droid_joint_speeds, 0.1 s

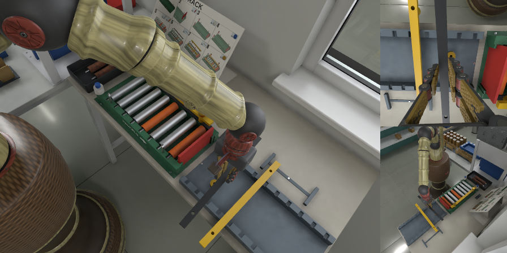R joints 55 31 29 73 0 47 -49, 413 -549 936, 0 0 -100, 11 99 0, 19. Torso joints 263. Camera 58 -618 1694, 48 27 -84, 57 -82 6

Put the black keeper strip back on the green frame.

[-0.21, -0.26, 0.11, 0.28, 0.00, -0.13, -0.44, 0.93, 0.000]
